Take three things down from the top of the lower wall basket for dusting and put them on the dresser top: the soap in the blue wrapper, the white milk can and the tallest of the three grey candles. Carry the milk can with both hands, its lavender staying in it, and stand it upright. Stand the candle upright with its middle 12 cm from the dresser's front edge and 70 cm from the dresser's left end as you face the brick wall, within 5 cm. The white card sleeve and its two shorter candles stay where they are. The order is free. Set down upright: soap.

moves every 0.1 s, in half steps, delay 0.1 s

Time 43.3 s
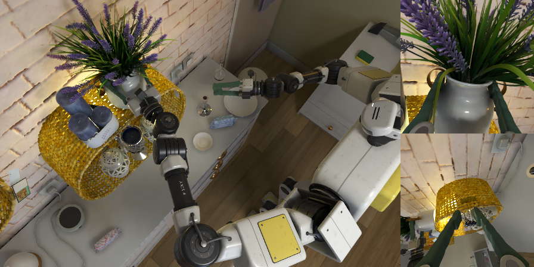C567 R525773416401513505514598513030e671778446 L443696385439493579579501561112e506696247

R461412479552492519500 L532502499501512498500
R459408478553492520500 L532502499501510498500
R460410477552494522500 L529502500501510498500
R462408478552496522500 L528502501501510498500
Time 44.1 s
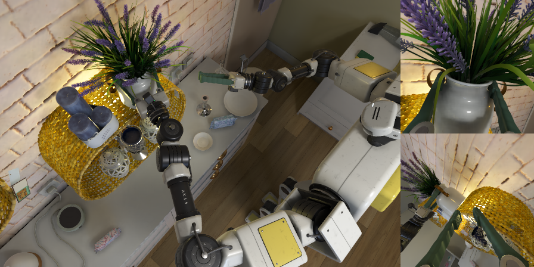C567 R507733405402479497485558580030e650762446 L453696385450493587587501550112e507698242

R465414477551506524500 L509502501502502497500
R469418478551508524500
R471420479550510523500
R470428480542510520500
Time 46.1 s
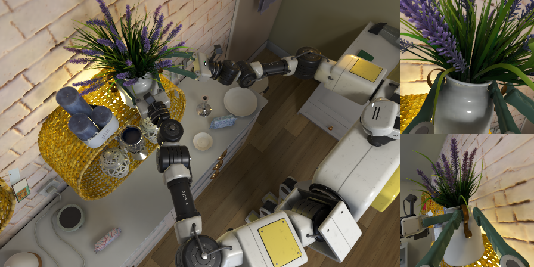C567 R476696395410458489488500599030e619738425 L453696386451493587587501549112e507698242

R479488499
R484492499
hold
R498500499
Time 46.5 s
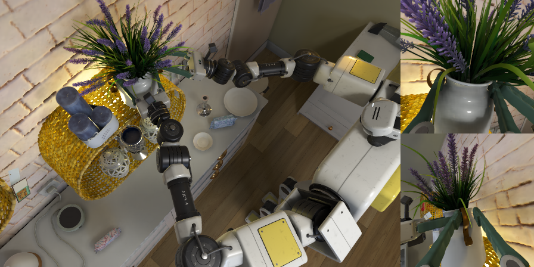C567 R472694395410458489487500599030e616735420 L453696385451493587587501549112e507698242

hold
R498498499500500500470
hold
hold
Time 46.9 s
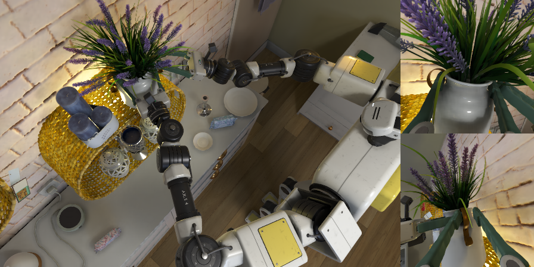C567 R472694394410458488487500599026e616735420 L453696386451493587587501549112e507698242

hold
hold
hold
hold
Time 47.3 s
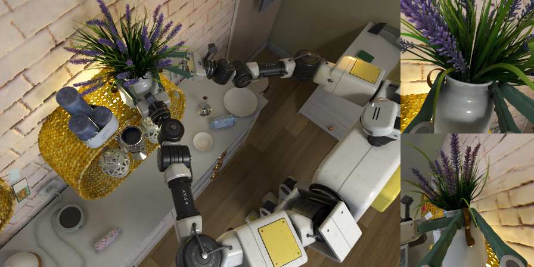C567 R472694394410458488487500599013e615735420 L453696386450493587587501550112e507698243

hold
R500498507502502501500 L503498499501502498500
R502494508 L504492498
R504486505501500503500 L508484495503502499500
R512480500502500504500 L513476492503504502500
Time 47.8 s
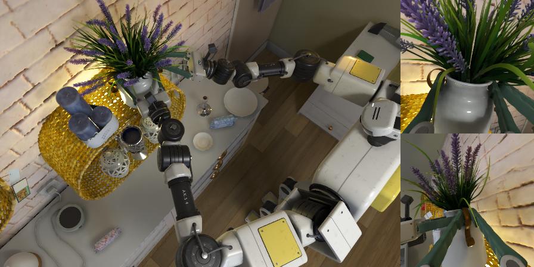C567 R472694394410458488487499599013e616734420 L453696386450493586587501550112e507698242

R522476493499502504500 L523472484
R530476484497502501500 L532474476500504500500
R540478478e518492531 L542478468499504497500
R548484474497500501500 L549482465
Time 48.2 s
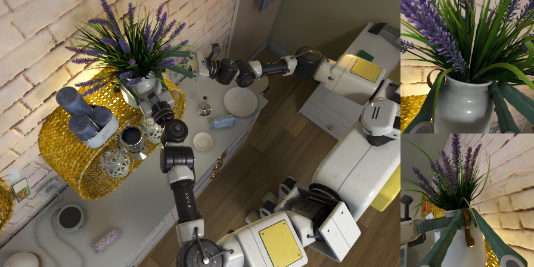C567 R475690391410457489488499599013e617734423 L457692383451492587587501550111e508698239

R552492472496500499500 L554490461498504499500
R554494468 L556492458498504499500
R558496466497500501500 L559494457498504499500
R558500466 L559496457
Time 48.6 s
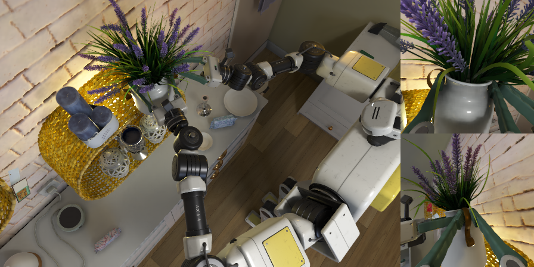C567 R486688383410459489488501599013e622734430 L468690375450494587587500550111e511699230

R555506467497500501500 L558502459501504498500e512532460
R554516468498502499500 L554514461501504498500e512540460
R549534472 L550532463
R544552473 L545550467500504500500
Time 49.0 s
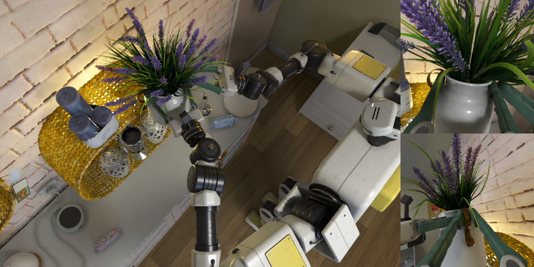C567 R500691374409460490489501599013e626738434 L482693366451496587587499549111e514707220

R537576479 L540572471
R533588483e512556496 L535586475
R528598487e514560493 L530594479
R524600489e515564488 L525596483
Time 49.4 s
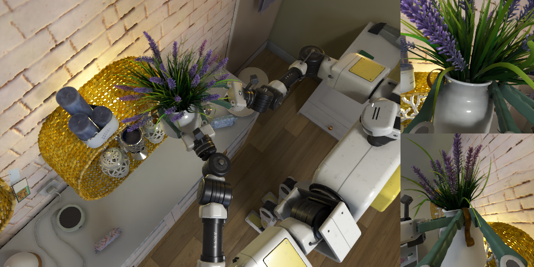C567 R508705369409459490489502599012e628747434 L489707361451496587587500549111e516714215

R520602491e515566484 L521598485
R517602492501500503500e516564482 L519600486503504499500
R513602494e518562480 L515598488
R509602497e519560479 L514600490
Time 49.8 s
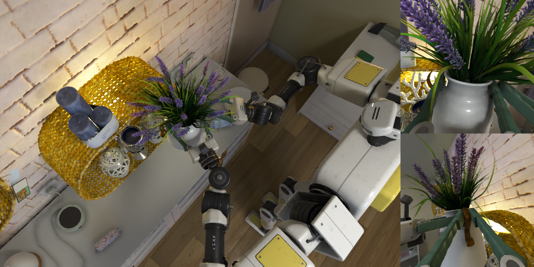C567 R512729365409459490489501599012e632764430 L494731357451495587587500549111e516723215

R508602498e520558477 L511600490
R510602499e520554477 L513600492501502498500
R509602501499498502500 L513600492
R507602500 L510600492
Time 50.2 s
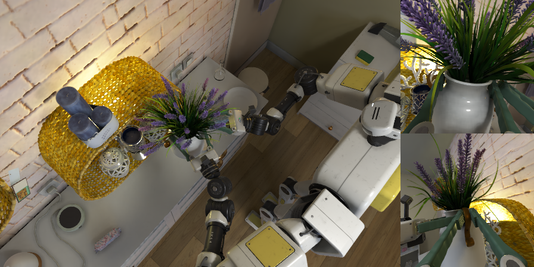C567 R514751364410459490488501599012e636775424 L496753355450495587587500550111e510731225

R506602502 L509600494e483538544
R506602502 L509600494e487540546
R503602502 L508598495e492546542
R503600502 L506598494
